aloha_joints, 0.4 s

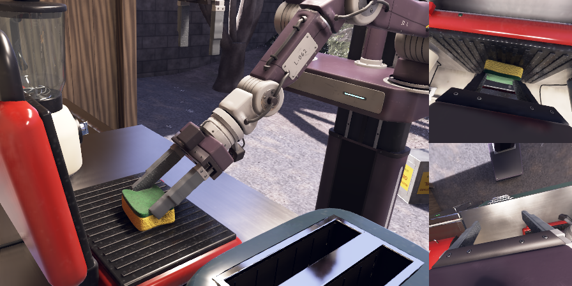R joints -1 19 91 0 70 1, 433 -178 287, 0 0 -100, 0 100 0, 110. L joints -9 68 72 -2 -12 2, 724 81 88, 78 -13 -61, 16 99 -1, 69. Torso joints 785. Camera 1029 579 428, -61 -69 -38, -76 64 7
[-0.159, 1.184, 1.252, -0.031, -0.208, 0.034, 0.63, -0.019, 0.332, 1.582, 0.000, 1.228, 0.018, 1.00, 0.785]

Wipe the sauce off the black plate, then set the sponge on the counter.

[-0.181, 1.149, 1.359, 0.007, -0.277, -0.006, 0.61, -0.021, 0.330, 1.583, -0.001, 1.230, 0.021, 1.00, 0.785]
